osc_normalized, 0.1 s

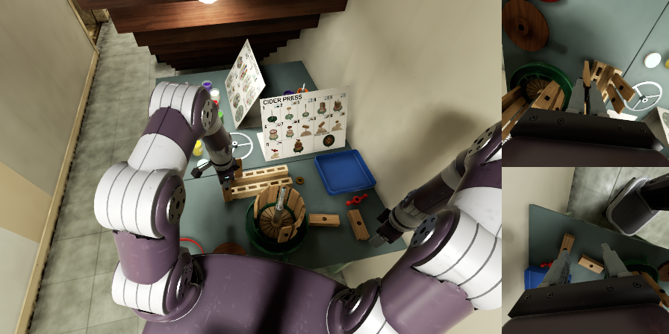R 339 -341 216, 0 0 -100, -78 63 0, 60. L 433 188 223, 0 1 -100, 85 52 1, 11. Base. Camera 14 14 970, 55 11 -83, 19 -98 0

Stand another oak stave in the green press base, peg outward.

[0.000, -0.002, -0.001, 0.000, 0.000, 0.000, -0.27, -0.112, -0.132, 0.026, -0.010, 0.006, -0.091, 1.00, 0.000, 0.000, 0.000]
